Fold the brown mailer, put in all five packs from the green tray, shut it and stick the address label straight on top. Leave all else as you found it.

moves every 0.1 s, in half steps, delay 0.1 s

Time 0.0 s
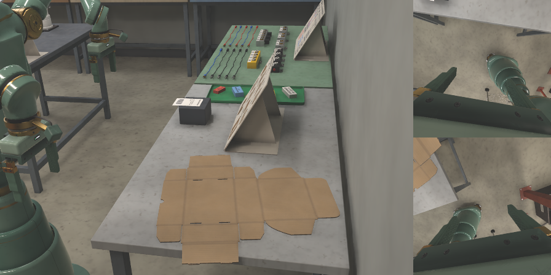C527 R407633457500600499471499404110e337590444 L404639648500600501470501404110e368546697

hold
B501500500
B504499501
R500500500 L500500500 B508497502
B511495503
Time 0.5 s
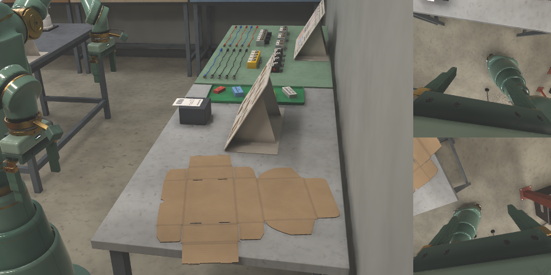C527 R408633457500600499471499404110e338590444 L405639647500600501470501404110e368546696

B515494504
B519493505
B522492506
B524491507
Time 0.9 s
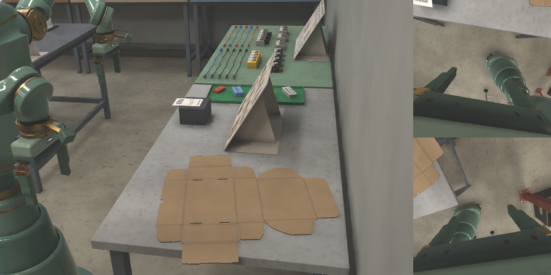C527 R416633453500600499472499404110e345590440 L410639644500600501472501404110e372546693

B526490508
B528489508
B530488508
B531488508
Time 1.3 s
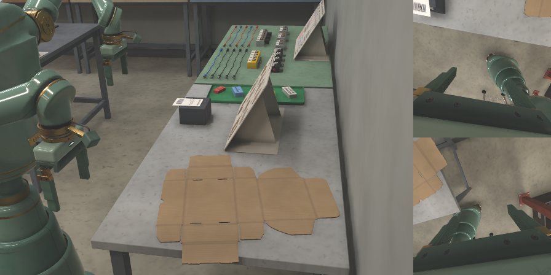C527 R428633448500600499475499403110e357590433 L418639638500600501474501403110e379546687

B531489508
B531489508
B529489508
B528489508
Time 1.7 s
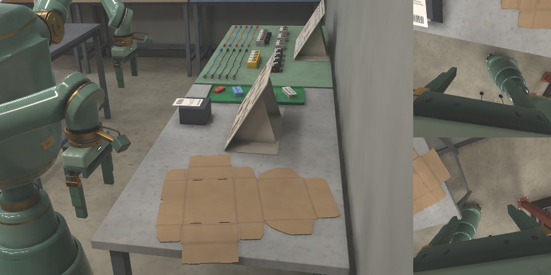C527 R443633442500600499477499403110e372590426 L429639632500600501476501403110e388546680

B527489508
B524491507
B522492506
B519493505
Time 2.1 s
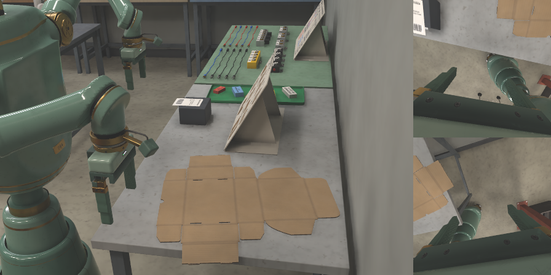C527 R456633437500600499479499402110e385590419 L437639627500600501479501402110e395546674

B515494504
B511495503
B508497502
hold
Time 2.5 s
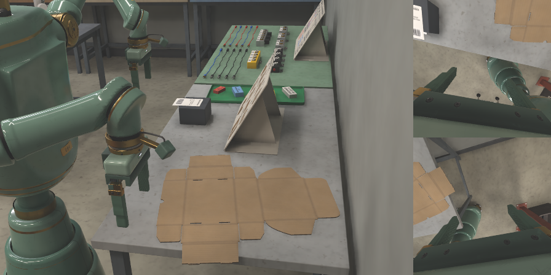C527 R462633435500600499480499402110e393590416 L441639624500600501480501402110e400546670

hold
hold
hold
hold
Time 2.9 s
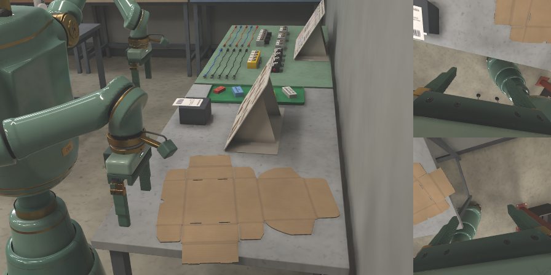C527 R463633435500600499480499402110e394590415 L441639624500600501480501402110e400546670

hold
hold
hold
R495518513499490488497 L506520510497500501492
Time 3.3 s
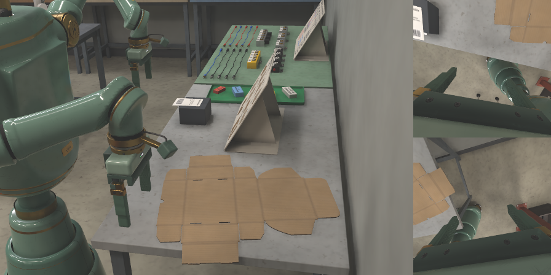C527 R463633435500600499480499402110e394590415 L442639624500600501480501402110e400546670

R493540530499478477500 L516544522493500501500
R489562551500466462500 L527570534488500501500
R484576569500454448493 L537588537486500502483
R484578582499446441500 L549600519486498502500
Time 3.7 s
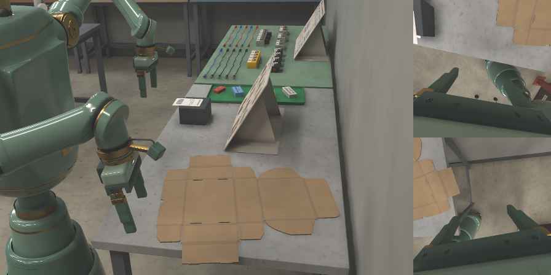C527 R461641441516599499495500400107e387596413 L445648629499600496480496402102e402554673

R484572591500444439493 L558600492486498502478
R487558590499446441500 L561584464486498502500e510712514
R489544587500448444493 L559566443488498501481e506720488
R490532585500448444500 L560550421489498499500
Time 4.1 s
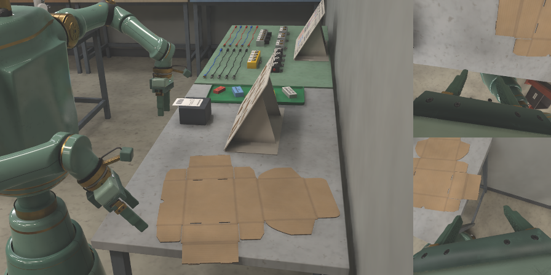C527 R459657459554584512533492406093e371604410 L456669628496599484481484403063e406588679

R489526582500446439494 L562544399491498500486
R490516576501444437500 L563536388493500501500
R487508568501442437494 L560530385494500499487
R487498554499440436500 L557526383492500498500
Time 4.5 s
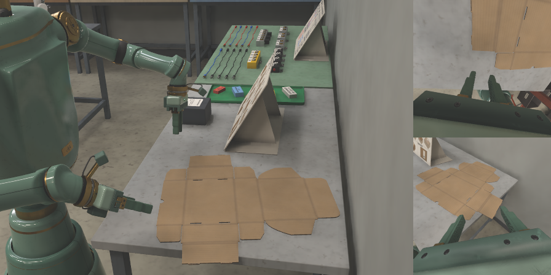C527 R457663479575551542562467429074e364611412 L470680605494597477481476405017e416622666

R484492539499440436497 L556524380492498498492e559562400
R485486519498442438500 L555524382494498499500e556552394
R484480505498444438500 L554526384494500499493
R481476493500444439500 L557528383494500499500
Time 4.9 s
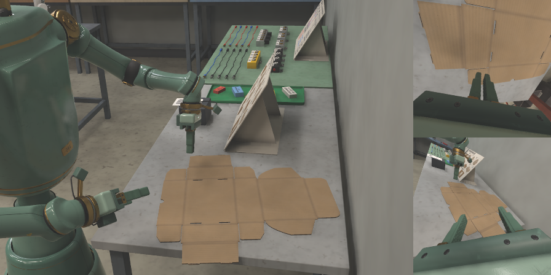C527 R454660486566519573564435459071e360619415 L482686579494596472481471406000e429635645

R481478481501446442500 L556530385494498499500
R484482478501456451500 L554532388494498499500
R489486483501468464500 L552534392496498500500
R492490489500480478500 L543528410496498498500
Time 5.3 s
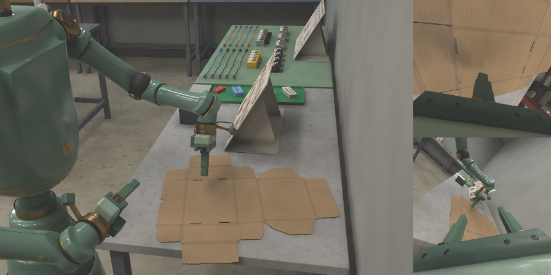C527 R450656483539498592545413480071e365625418 L494693555492595468481467407000e439639620

L532520433
R500498500 L520510461497498496500
L508502484
hold
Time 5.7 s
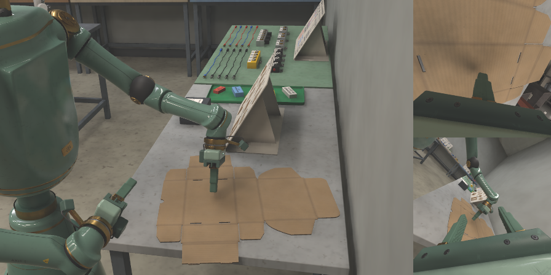C527 R450655482533496594541410482071e368626419 L500697543493594467482466408000e444636602

hold
L500498500500500500500
hold
L500500500
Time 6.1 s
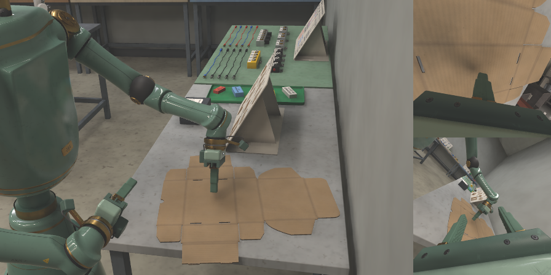C527 R450655482533496594541410482071e368626419 L500697543493594467482466408000e444636602

L500504500
L500508500
L499510502
L499510502
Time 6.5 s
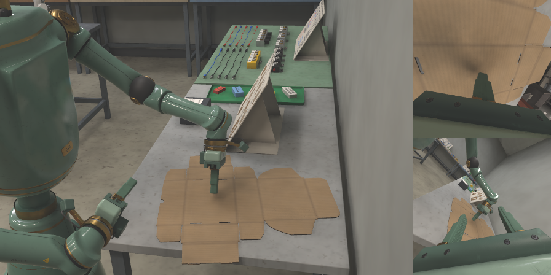C527 R450655482533496594541410482071e368626419 L500698543493594467482466408000e444636601

L500510500
L500512500
L499512502
L500510500
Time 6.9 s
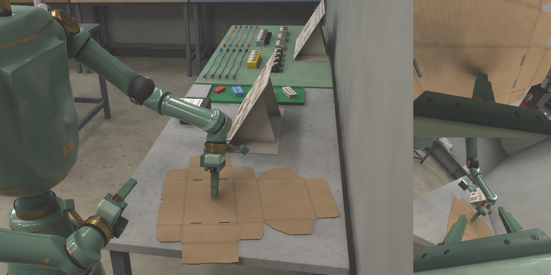C527 R450655482533496594541410482071e368626419 L500701543493594467482466408000e444636600

L500510500
L498510499
L498512499
L500498500
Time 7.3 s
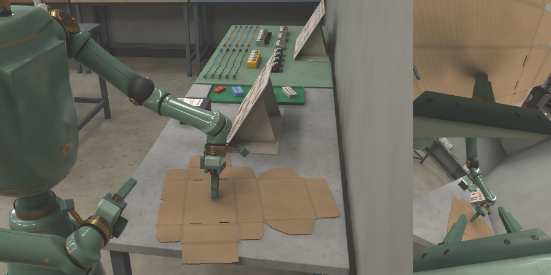C527 R450655482533496594541410482071e368626419 L500703543494594467482466408000e443636599

hold
hold
hold
hold
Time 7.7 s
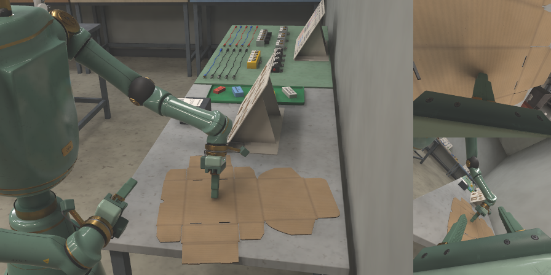C527 R450655482533496594541410482071e368626419 L500702543493594467482466408000e444636599

hold
L498502499
L497504501
L492506503
L479506505
L463506510
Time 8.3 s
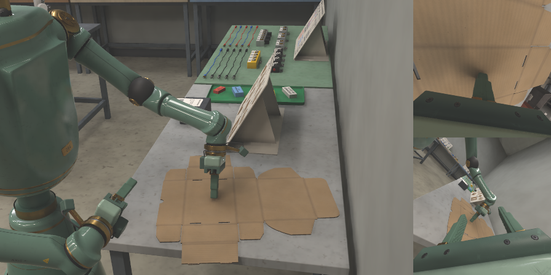C527 R450655482533496594541410482071e368626419 L499702543494594466482466408000e443636600

L449506516
L441506519
L438506519
L435506520
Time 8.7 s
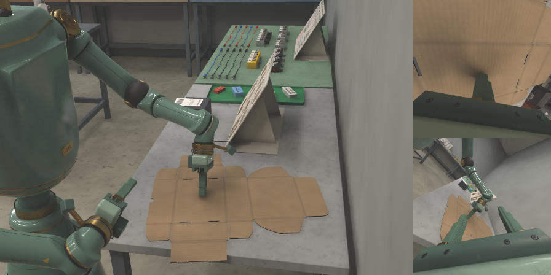C527 R450655482533496594541410482071e368626419 L489703546494594466482466408000e438642609

L435506520
L435506520
L436506519
L442506517
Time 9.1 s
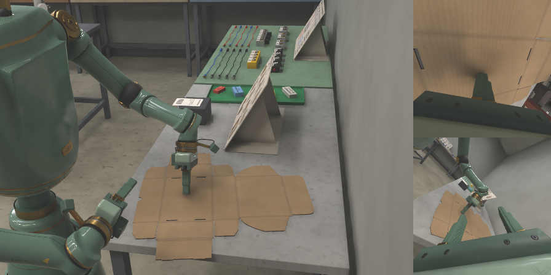C527 R450655482533496594541410482071e368626419 L476703550494594466482466408000e430647619

L452506513
L466508509
L479506505
hold
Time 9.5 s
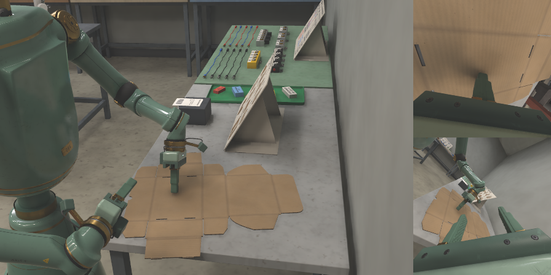C527 R450655482533496594541410482071e368626419 L469703552494594466481466408000e425648626

hold
L497506501
L491504504
L479504509
L465504515
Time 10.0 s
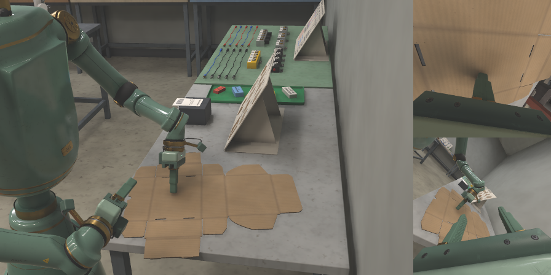C527 R450655482533496594541410482071e368626419 L468703552494594466482466408000e424649626

L450504521
L441506526
L441506526
L444506525
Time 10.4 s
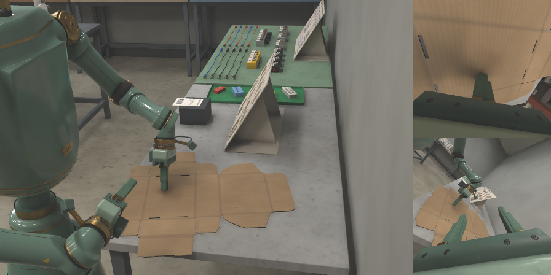C527 R450655482533496594541410482071e368626419 L459703556494594466482466408000e419649633

L453506521
L466504514
hold
L494504503
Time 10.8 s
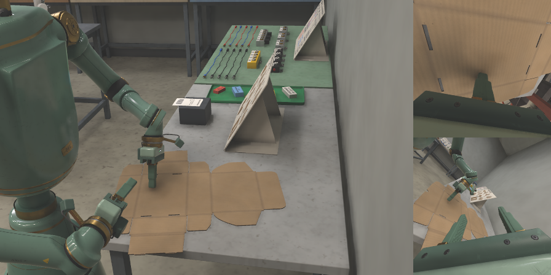C527 R450655482533496594541410482071e368626419 L450703560494594466482465408000e414649640

hold
hold
L503474504498500499500
L511446508494496499510
L544424523474484493508
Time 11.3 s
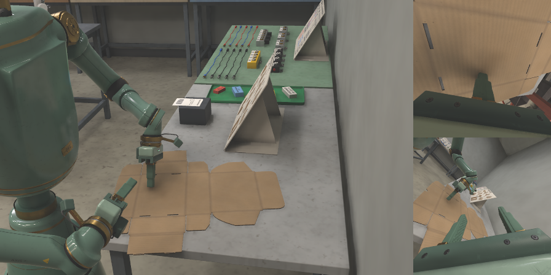C527 R450655482533496594541410482071e368626419 L449701560494594466482465408000e414648641

L574416541454472489503
L584406555443466488500e450460578
L580398567438464485516e435460572
L558396582432460483500e408458572
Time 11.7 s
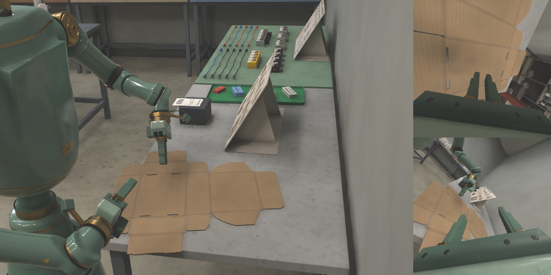C527 R450655482533496594541410482071e368626419 L462684568507580441495441420013e409640654

L528404594432460483509e380468557
L485430594439462484500e350492523
L450462587448466487507e329520481
L420498576456470488500
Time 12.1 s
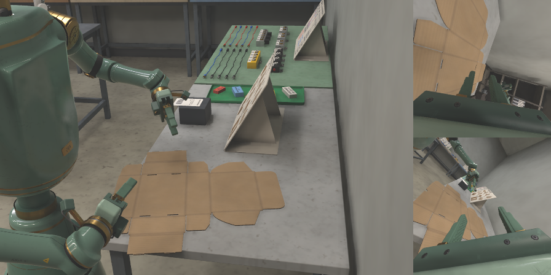C527 R450655482533496594541410482071e368626419 L469665583531547417504413451032e385634665

L397532555464476490500
L389560532472480492500
L390576512479486493500
L393588498482490495500
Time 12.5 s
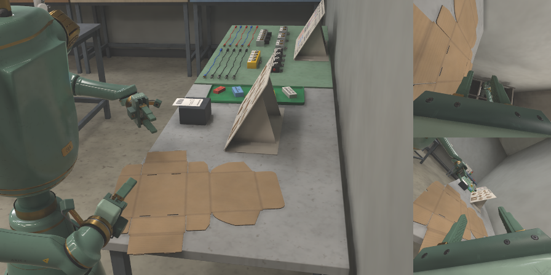C527 R450655482533496594541410482071e368626419 L448669597551516416503402483039e350640650

L400596488486492497500
L403598483488492498500
L407598479489494499500
L425588479492496498500
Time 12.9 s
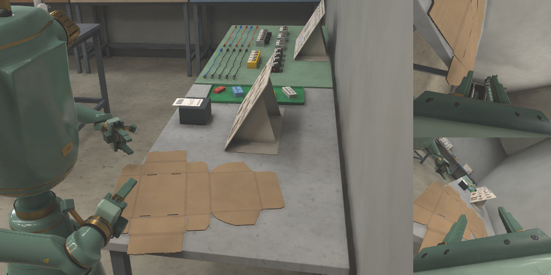C527 R450655482533496594541410482071e368626419 L426688595558504418501400495039e337642632

L453568487496498500500e512524456
L474544493e511520465
L488520496
hold
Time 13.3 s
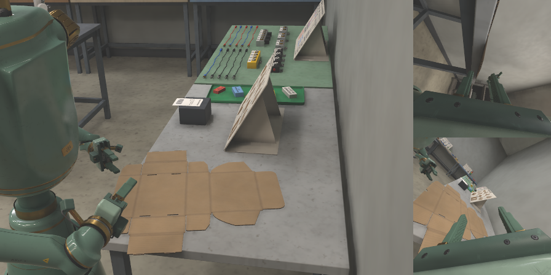C527 R450655482533496594541410482071e368626419 L415702592559500420500400500039e338646622

L500500500500500500500
hold
L500500500500500500497
L509500487
L525500466
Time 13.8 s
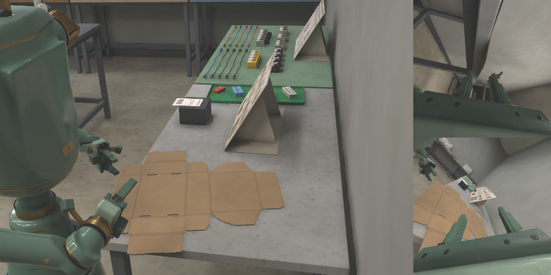C527 R450655482533496594541410482071e368626419 L415703592559500420500400500039e338647622

L538500450
L543500444500500500494
L542500445
L538500450500498500494
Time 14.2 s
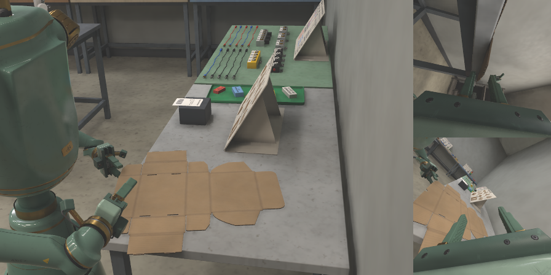C527 R450655482533496594541410482071e368626419 L422703583559500419500400500030e341650617

L525500466
L510500485500500500476
hold
hold
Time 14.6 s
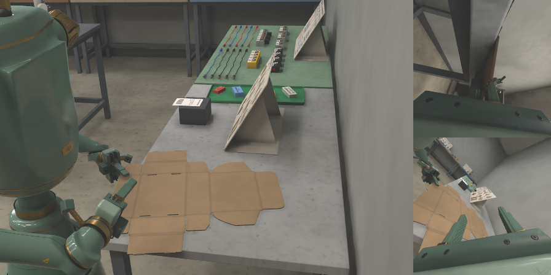C527 R450655482533496594541410482071e368626419 L428703575560500420500400500002e343652613

L499494502501500512500
L502486501500500527500
L504478500497500544500
L508472502496500559500
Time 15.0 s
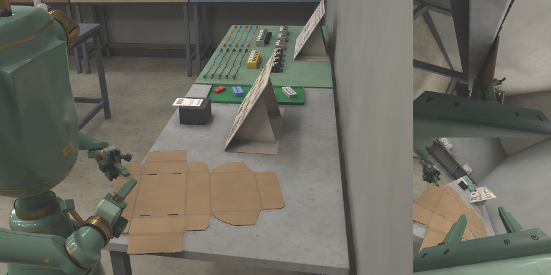C527 R450655482533496594541410482071e368626419 L428702575559506420509400500003e341650614

L511468501496500568500
L513468500495500570500e518470609
L517472498495500570500e549476618
L520476497494500571500e579480620
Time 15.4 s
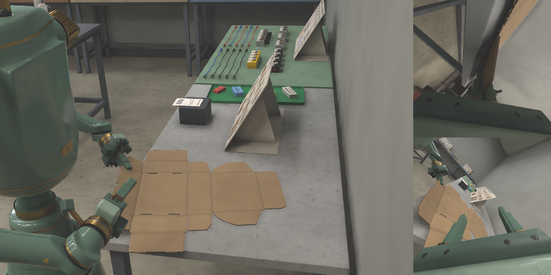C527 R450655482533496594541410482071e368626419 L429696575553528420548412501003e339643632

L523480499494502571500e600486606
L523484499494502571500e609492582
L526486498493500573500e616496563
L527488496494500571500e620496547
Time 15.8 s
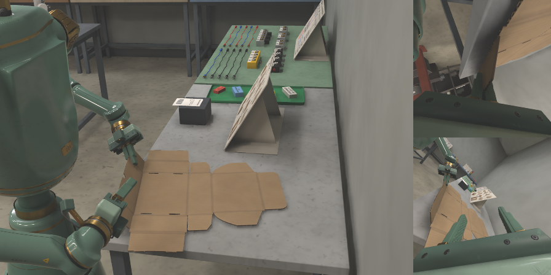C527 R450655482533496594541410482071e368626419 L434692575529551419588452502003e358640654

L528494499496500572500e621496532
L530498500496500572500e616496515
L530502500496500572500e606500499
L528504499496500572500e596506485
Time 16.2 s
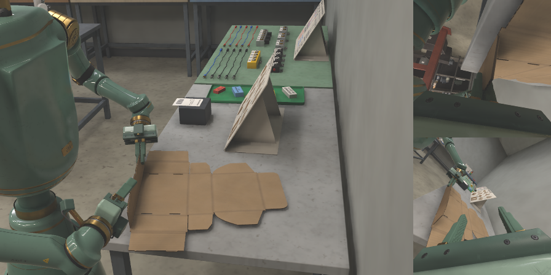C527 R450655482533496594541410482071e368626419 L440690575500558419600503502003e383639661

L528506499496498572500
L528510499495498570500
L518492500497500546500
L504464500500500509500
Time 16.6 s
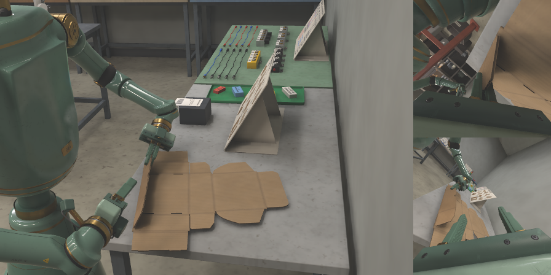C527 R450655482533496594541410482071e368626419 L446692575474551418588548502003e403641656

L491434500499504484500
L483414498497510476500e487464538
L479406496496518478500e499462533
L477404497496524482500e513462527
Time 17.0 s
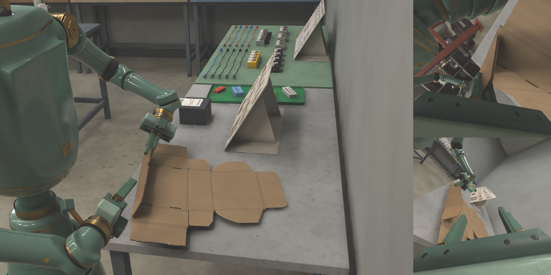C527 R450655482533496594541410482071e368626419 L446682576471550418586552501003e404635661

L477402497495528484500
L475402496493530483500
L475400496493530483500
L475402496495530484500e530468507
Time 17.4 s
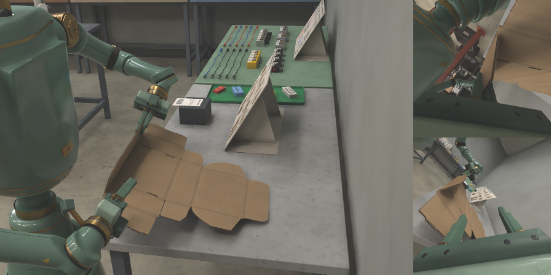C527 R450655482533496594541410482071e368626419 L442662575464553423591539485003e408626666

L479414498497526485500e528476503
L483432498495520488500
L489454499495514493500
hold
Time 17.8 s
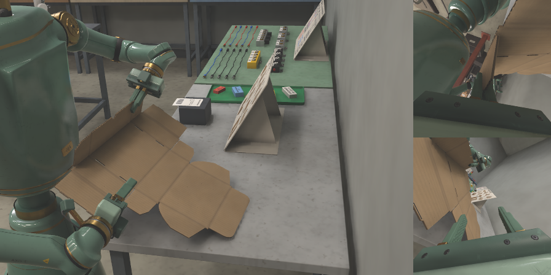C527 R450655482533496594541410482071e368626419 L437643575457556430590527466003e414620668

hold
R499504502500500500494
R495528504501500503500
R489556508502498505500
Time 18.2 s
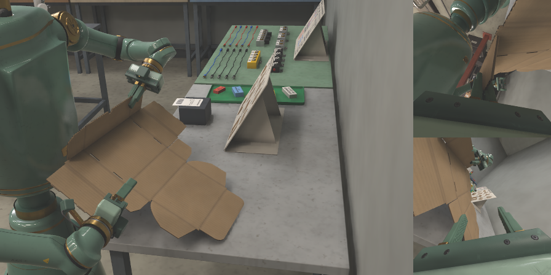C527 R450655482533496594541410482065e368626419 L436639575455556431589525462003e415619668

R487584516503496508500
R490594528502496510492
R503572558503498508500
R518538582500500504492
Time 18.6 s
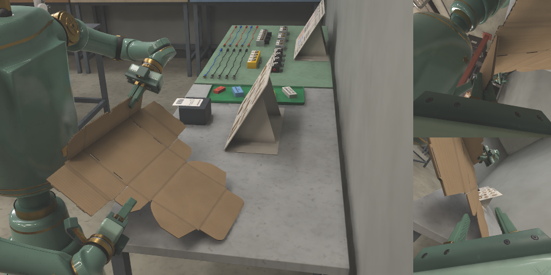C527 R448672485531496595546413482057e371634425 L436639574455556431589525462003e415619668

R523514589
R524500583499500502491
R521496567 L498498499
R517496554498500499490
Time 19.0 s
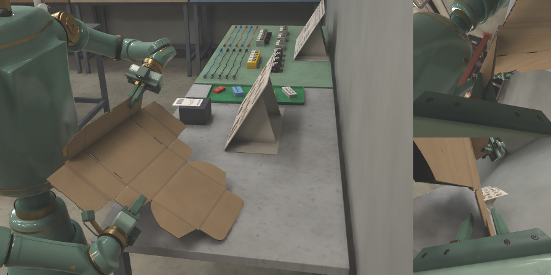C527 R453677503530496595548414481040e376642433 L436639575455556431589525462003e415619668

R508496531
R503498511500502500470
hold
R498498504500500500500
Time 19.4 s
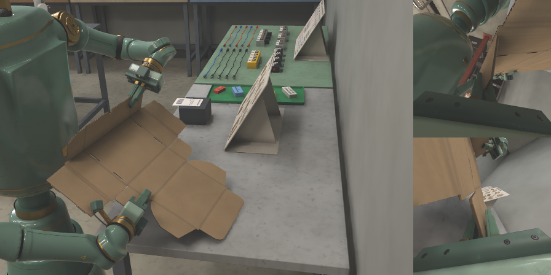C527 R455676510531497595548414482006e379644436 L436639575454557431589525462003e415618668

hold
R499496502
R505494498497500492500 L502500492
R512490495492500480500 L506500488
